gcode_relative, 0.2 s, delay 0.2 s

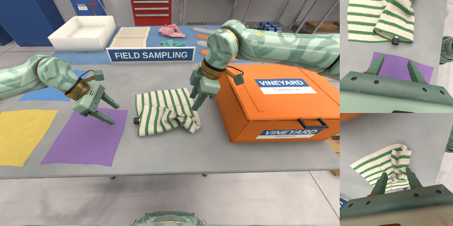R 491 -87 121, 0 24 -97, -100 0 0, 50. L 468 210 80, 1 -49 -87, -100 -2 0, 64. Base. Head 0 52. Camera 160 0 470, 62 0 -78, 0 -100 0

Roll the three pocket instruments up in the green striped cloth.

T2 G91 G1 X2.5 Y-8.6 Z-12.1 A-4.4 B-0.4 C0.0 S17.7
